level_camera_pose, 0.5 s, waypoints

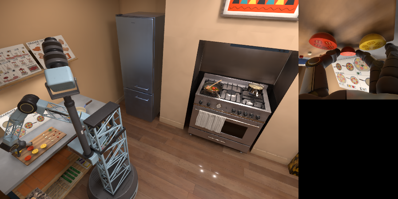R -1235 1243 978, -26 76 60, -93 -3 -36, 45, tips 0 -36 176, 30 111 167, 0 32 178, -30 111 167. Base. Camera 1288, 0 57 82, 100 0 0
R191811494474576560407497464045t500500500i500500500m500500500r500500500 B500500500

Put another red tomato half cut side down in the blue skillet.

R196806499487596523406495465030t500503499m500496499r500499500
